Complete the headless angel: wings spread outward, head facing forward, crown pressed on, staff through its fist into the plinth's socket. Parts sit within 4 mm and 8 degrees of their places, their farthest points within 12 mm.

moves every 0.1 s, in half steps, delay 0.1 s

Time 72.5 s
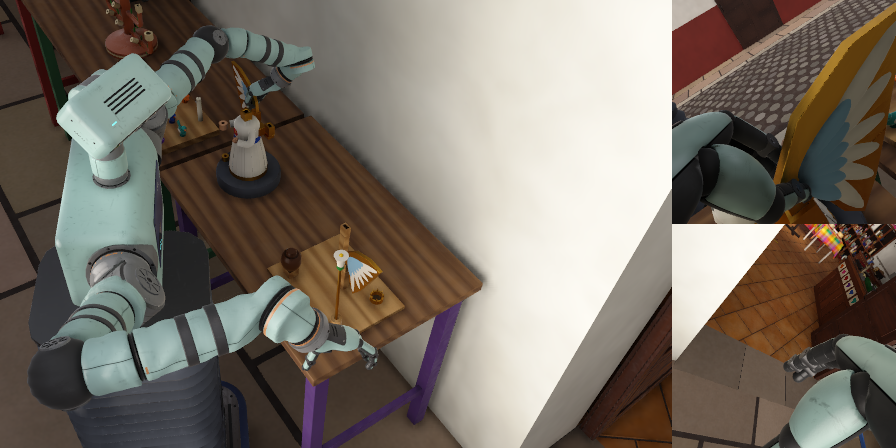C546 R516733399500600500599500516080t513490603i518589604m503590605e425697368 L458801655480595525586505550003t516468603i520452606m505453604e435730618

hold
hold
L500496504t501476488i497514494m499511494
Lt500499500i500500501m500501500
L500494502t500501500i500499500m501499500
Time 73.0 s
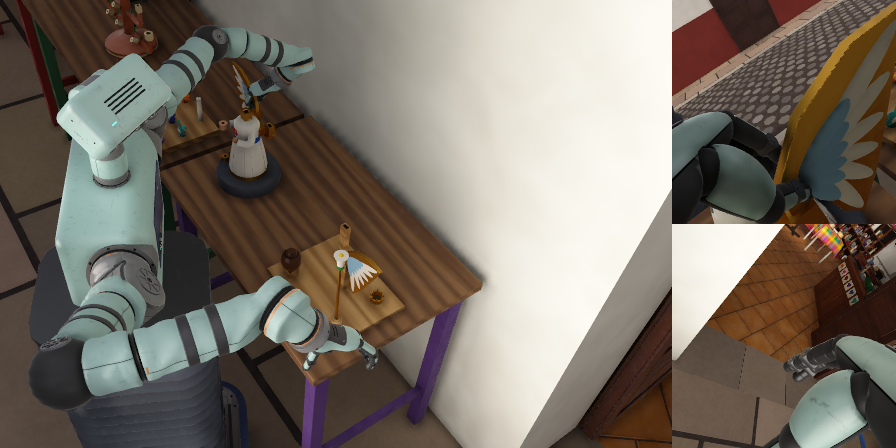C546 R516733399500600500599500516080t513490603i518589604m503590605e425697368 L458801655480595526587505549004t517468603i520451606m504453604e435730618

L500490500t500502500i500499500m501499500
L502476496t500502499i500499499m500499499
L505462488500498498500t500502499i500499499m500499499
L508454477500490496500t499508500i499493498m500492499
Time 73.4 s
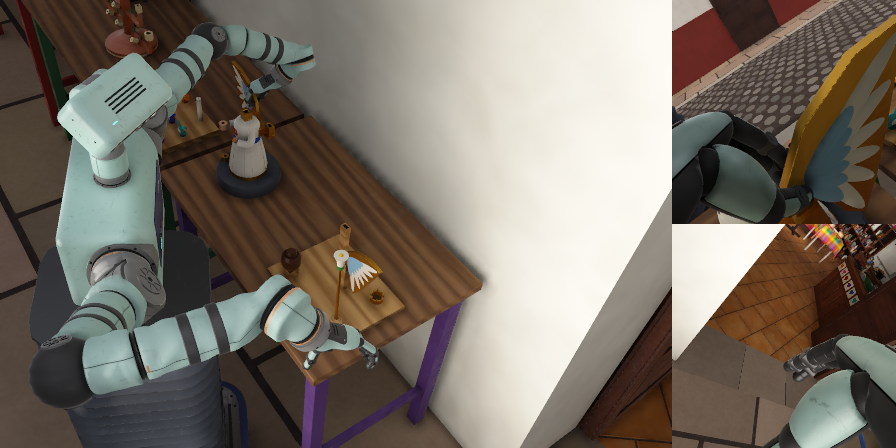C546 R516733399500600500599500516080t513490603i518589604m503590605e425697368 L459798655480595526587505549009t517471603i520448607m505450605e435728618

L509454467499480494500t498512501i499488498m500486500
L509464459497472490500t497510501i500491499m500490500
L508474456497466488500m500495501
L506478456495464490500
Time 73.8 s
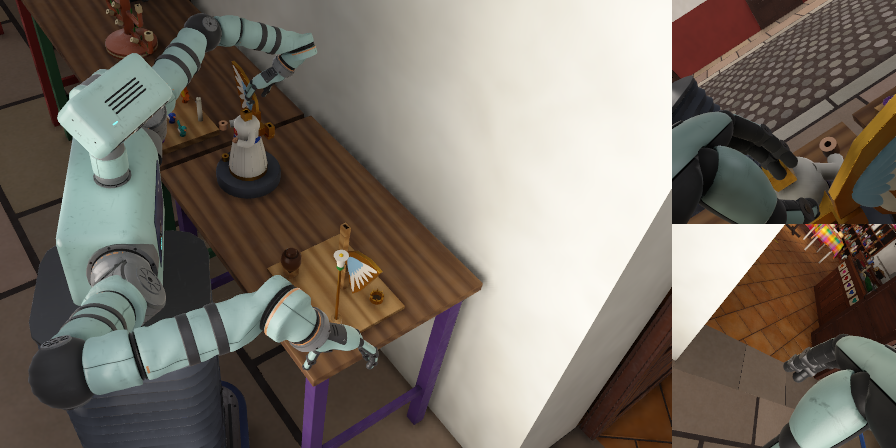C546 R516733399500600500599500516080t513490603i518589604m503590605e425697368 L462789647482596522578500563030t514481604i520438605m505439604e431723619

L508480456493464489500i500500501
L508482456493462489500t499501500
L508484456493462489500
L508486454493462491500
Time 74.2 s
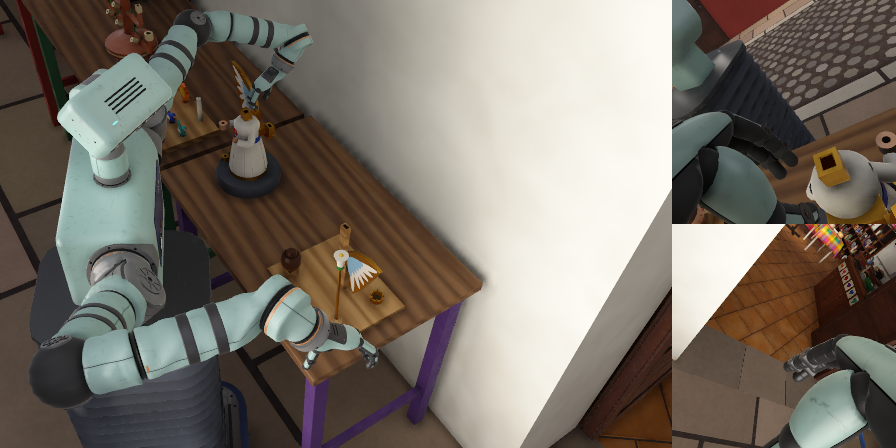C546 R516733399500600500599500516080t513490603i518589604m503590605e425697368 L464786637485598513557497582032t513483604i520438606m505438605e425721620

L508488456493464493500
L508494456493464493500
L510498457491462493500
L511502459490462495500
